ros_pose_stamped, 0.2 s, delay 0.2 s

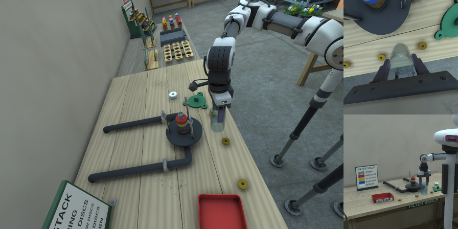R 635 98 90, 1 0 -100, 22 -98 0, 58. Base. Camera 673 526 534, 23 -68 -70, -97 -14 -19
pose: {position: {x: 0.6348, y: 0.0984, z: 0.0900}, orientation: {x: -0.994, y: -0.109, z: -0.003, w: 0.000}}
gripper: {position: 0.0576}
base: {forward: 0.0000, left: 0.0000, turn_left: 0.000}

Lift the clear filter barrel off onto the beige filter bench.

pose: {position: {x: 0.6349, y: 0.0985, z: 0.0850}, orientation: {x: -0.994, y: -0.109, z: -0.002, w: 0.000}}
gripper: {position: 0.0476}
base: {forward: -0.0001, left: 0.0000, turn_left: 0.000}
